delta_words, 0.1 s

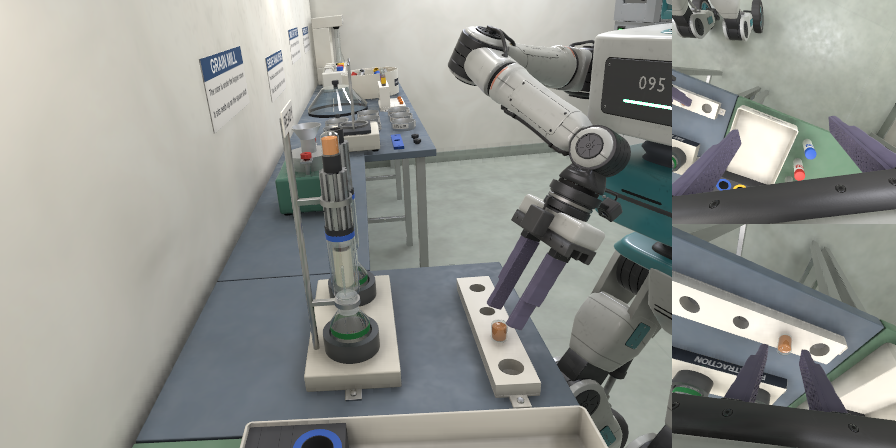R 212 437 632, -49 87 -10, 22 1 -98, 46. L 323 179 323, 0 100 0, 48 0 -88, 128. Base. Camera 1289, -4 39 92, 99 10 0

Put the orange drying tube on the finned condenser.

R left 9 down 17 near 3 close 11 L right 0
